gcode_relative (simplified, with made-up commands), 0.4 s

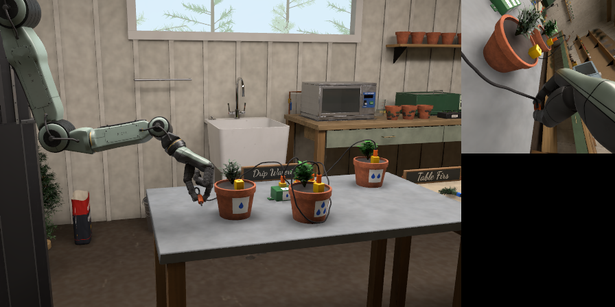R 594 258 115, 27 -32 -91, 83 56 5, 1, tips 12 41 147, 24 69 150, 8 54 76, -14 52 67. Base. Camera 1406 -779 543, -54 81 -21, 83 56 0

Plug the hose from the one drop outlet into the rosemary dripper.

G91 G1 X18.8 Y9.1 Z36.1 A12.7 B9.5 C3.1 S0.0
M100 (thumb) 0.6 0.7 -0.1
M100 (index) 0.1 -0.1 -0.1
